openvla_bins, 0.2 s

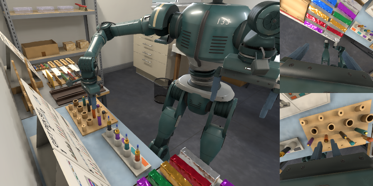R -228 58 860, -3 86 50, -58 -42 69, 28. L 254 28 465, -2 86 51, -80 -32 51, 110. Base. Camera 1355, 2 -86 -51

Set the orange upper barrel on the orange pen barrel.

128 138 134 128 128 128 66 128 128 128 128 128 128 255 128 128 128
